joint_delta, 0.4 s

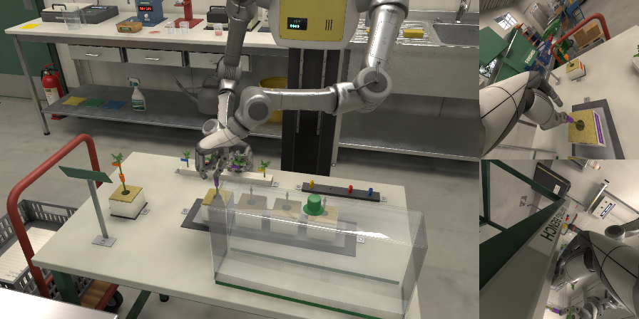R joints -20 18 -18 88 -52 39 -28, 450 -171 37, 98 17 -14, -17 98 5, 0, tips 18 42 122, 20 56 123, 7 48 72, -11 45 64. L joints 55 6 -59 75 44 -52 3, 655 -191 157, 11 -6 -99, -41 91 -10, 5, tips 16 -36 133, 17 -67 136, 7 -47 80, -11 -44 71. Torso joints 858. Base. Camera 1500 141 776, -81 -24 -54, -27 96 -3

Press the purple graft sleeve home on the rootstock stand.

R495515495536491479528500t501508496i501494497m500501496r500501497 L497506504515496493510504t499503502i500500500m500501499r500500500 T499 B500500500
